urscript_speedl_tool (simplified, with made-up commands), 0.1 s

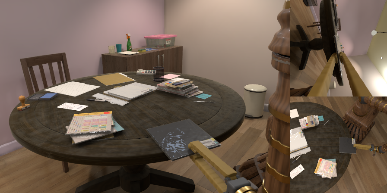R 153 420 642, -31 0 95, 0 -100 0, 7. Camera 1131, -1 33 94, 100 3 0

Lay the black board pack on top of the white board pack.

speedl(in_tool([0.001, 0.090, 0.010, 0.00, 0.00, 0.00]), a=5)
rq_move(253)
